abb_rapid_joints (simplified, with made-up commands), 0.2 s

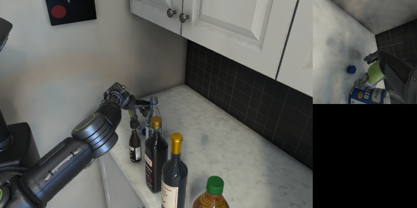R joints 111 -20 70 63 -99 -56 37, 490 283 73, 28 -25 -93, 66 75 0, 71, tips 16 6 114, 26 92 112, 7 94 115, -12 46 64, -26 44 58. Torso joints 786. Camera 281 -575 737, 25 80 -55, 95 -30 0
MoveAbsJ [111.3,-20.5,69.8,62.9,-99.3,-55.9,37.3], v10, fine, tool0;
g_MoveTo 71.2;
Set_thumb [16.1,5.6,113.5];
Set_index [25.5,92.1,112.1];
Set_middle [6.7,93.9,114.5];
Set_ring [-12.0,46.3,63.9];
Set_little [-26.0,43.8,58.4];
Set_torso [786.2];

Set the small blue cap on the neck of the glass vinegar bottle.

MoveAbsJ [110.2,-20.7,68.2,62.4,-100.0,-54.4,37.8], v60, fine, tool0;
g_MoveTo 71.1;
Set_thumb [16.3,5.6,113.6];
Set_index [25.7,93.8,112.1];
Set_middle [6.7,94.1,114.5];
Set_ring [-12.0,46.3,64.3];
Set_little [-25.5,43.8,58.2];
